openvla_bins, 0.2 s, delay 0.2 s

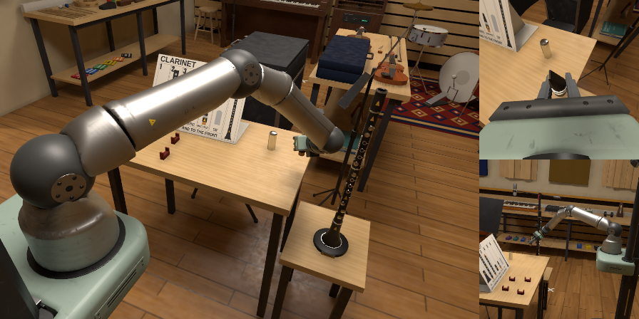R 213 -52 1122, -16 1 99, 99 -5 16, 25. Base. Camera 1467, 6 -81 -58

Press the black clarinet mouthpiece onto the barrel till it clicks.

140 97 102 128 172 158 0 128 128 128
